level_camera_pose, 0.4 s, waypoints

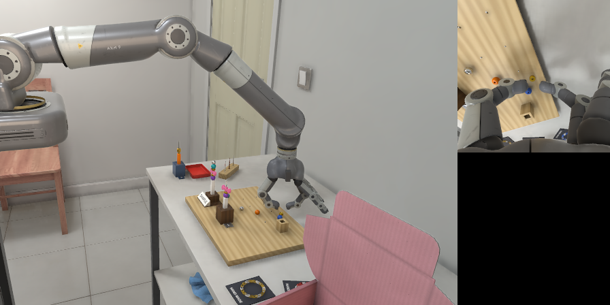R 200 557 1019, 4 100 0, 100 -4 -2, 19, tips 0 -23 158, 30 125 157, 0 20 160, -30 125 157. Base. Camera 602, 2 35 94, 100 -5 0
R550639505504600500600496498019t500500500i500500500m500500500r500500500 B500500500

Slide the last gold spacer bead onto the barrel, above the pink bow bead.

R550644505504600500600496498018r500500501
